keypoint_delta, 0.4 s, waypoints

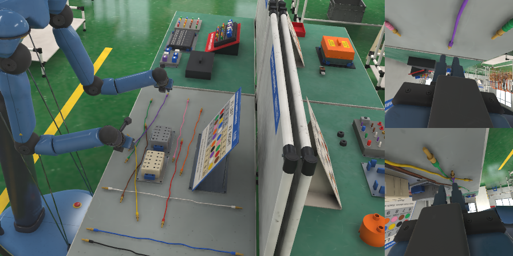R -210 1136 1522, 27 68 68, -93 0 37, 16. L -74 1130 2027, 13 71 70, -98 0 19, 16. Base. Camera 1189, 3 56 83, 100 -6 0

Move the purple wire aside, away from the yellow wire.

R500518532500499500500499500 L500500500500500500500500500 B500500500
